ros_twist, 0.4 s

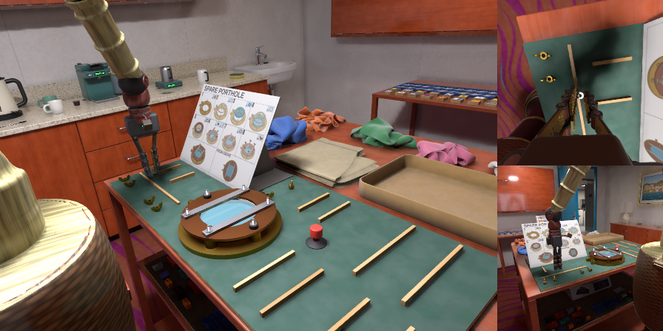R 443 422 67, 0 0 -100, 99 -10 0, 14. Base. Camera 109 -586 487, 53 75 -40, 79 -61 -8

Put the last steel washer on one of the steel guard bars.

twist: {linear: {x: 0.069, y: -0.237, z: 0.084}, angular: {x: -0.01, y: -0.01, z: -0.84}}
gripper: {position: 0.012}
cmd_vel: {linear: {x: 0.000, y: 0.000}, angular: {z: 0.000}}
